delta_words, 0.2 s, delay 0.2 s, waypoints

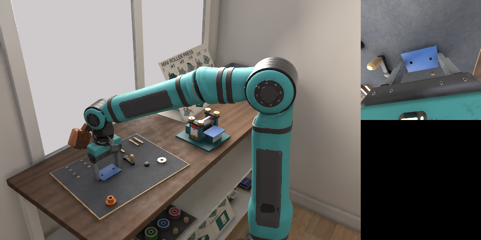R -249 715 946, 1 100 0, -65 0 -76, 83. Camera 740, 1 47 88, 100 -2 0

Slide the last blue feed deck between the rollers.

R right 40 up 60 away 40 ccw 1 close 10
